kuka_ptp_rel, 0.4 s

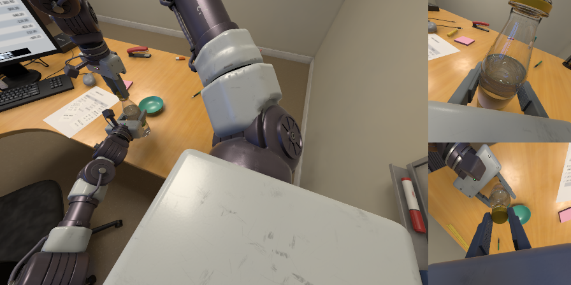R joints -46 145 33 89 -62 34 -132, 540 -356 210, 0 0 -100, 100 -6 0, 30. L joints 52 -13 -75 61 -8 -10 -132, 550 -380 103, 37 -90 -21, -93 -38 0, 60. Torso joints 621. Camera 82 -68 580, 21 -51 -83, -93 -38 0

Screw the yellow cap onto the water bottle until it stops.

R: PTP_REL {A1 -1.18, A2 -0.64, A3 1.32, A4 -0.54, A5 -1.00, A6 -0.69, A7 9.61}
R: GRIP(24.5)
L: PTP_REL {A1 0.04, A2 -0.11, A3 0.01, A4 -0.26, A5 -0.03, A6 0.13, A7 0.01}
L: GRIP(55.8)
